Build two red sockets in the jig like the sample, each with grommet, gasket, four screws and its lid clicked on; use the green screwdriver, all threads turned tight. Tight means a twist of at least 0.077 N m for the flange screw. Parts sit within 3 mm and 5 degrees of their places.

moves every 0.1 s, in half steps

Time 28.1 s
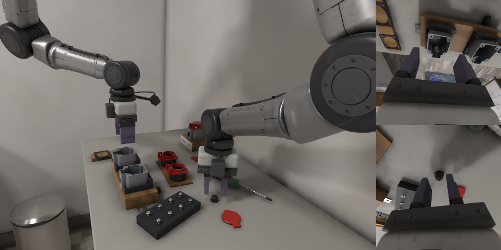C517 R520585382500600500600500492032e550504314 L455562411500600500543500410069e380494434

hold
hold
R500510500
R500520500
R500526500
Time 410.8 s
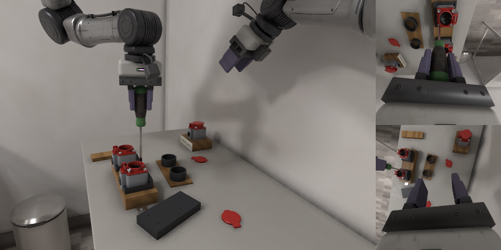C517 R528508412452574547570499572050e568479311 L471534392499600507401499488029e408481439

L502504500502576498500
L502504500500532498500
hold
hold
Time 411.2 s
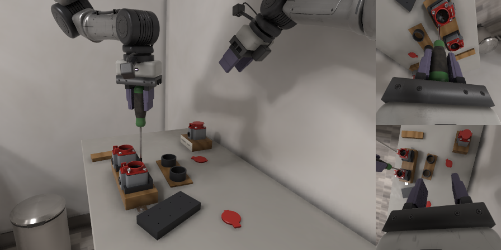C517 R528508412452574547570500572050e568479311 L471534392501600507402500521029e412477445

L502504500502544498500
L504504499500588498500
L504504499500610498500
L502504498500604498500
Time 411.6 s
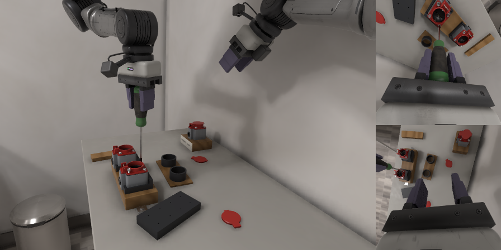C517 R528508413452574547570499572050e568479311 L472534392504600505424500565029e420470452

L502504498502568498500
hold
L500504500
hold
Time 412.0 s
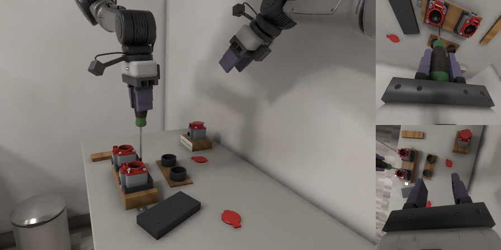C517 R528508412452574547570500572050e568479311 L472534391505600504445500584029e425466455

L500504502500510498500
L502504500500546498500e513488508
L502504498500584498500e512486510
L502504498502604498500e505490507
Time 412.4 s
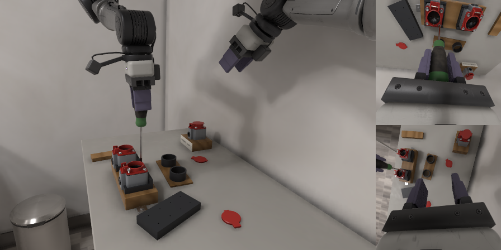C517 R528508412452574547570500572050e568479311 L472534391506600502463501593029e426464456

L500504498502604498500e503492506
L500504498502570498500e501496504
hold
hold
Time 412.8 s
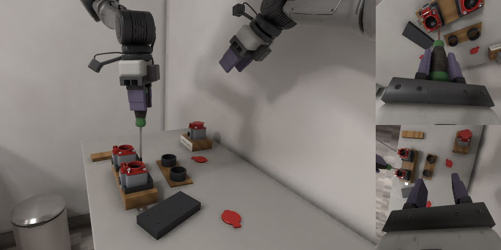C517 R528508412452574547570499572050e568479311 L472534391507600498519501598029e427463457

hold
L502496502500496500500
L502490502500488500500
L500488502502476500500
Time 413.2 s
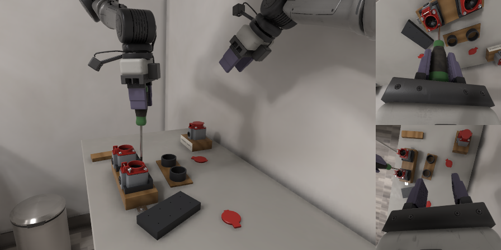C517 R528508412452574547570499572050e568479311 L472533391507600498515501599029e426463457

L500492500502466498500
L500496500500454498500
L500496502500440500500
L498488502500414500500
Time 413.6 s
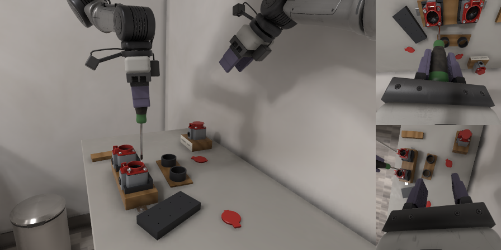C517 R528508412452574547570499572050e568479311 L472531391507600502475500597029e420468454

L498482500500394500500
L496488501500384500500
L498496500500380500500
L497500496500380500500e446556421
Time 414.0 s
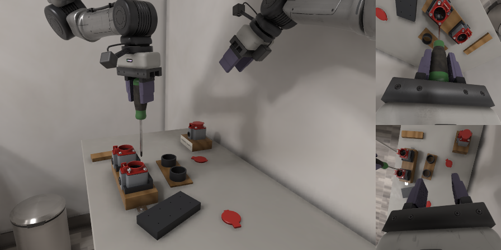C517 R528508412452574547570500572050e568479311 L472529391504600506411501546029e408479443

L495500493500380500500
L493500491500380500500
L492500489502380500500
L494500485502380500500
